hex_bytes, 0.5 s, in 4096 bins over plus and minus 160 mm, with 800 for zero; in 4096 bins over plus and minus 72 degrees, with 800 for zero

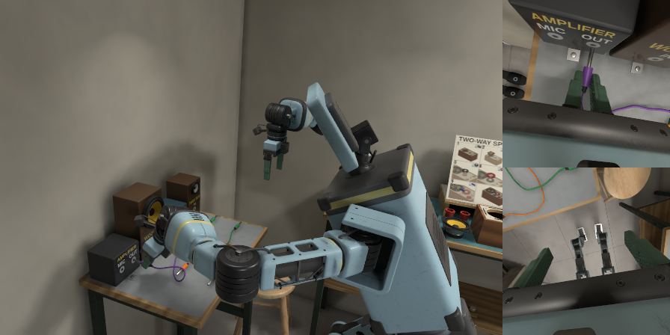R 108 471 1210, 0 100 0, 42 0 91, 110. L -277 688 935, -45 88 19, 38 0 93, 13. Camera 742, 2 36 93, 100 -6 0

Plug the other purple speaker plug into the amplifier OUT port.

80080080080080080000086C7FF83D800800800FFF
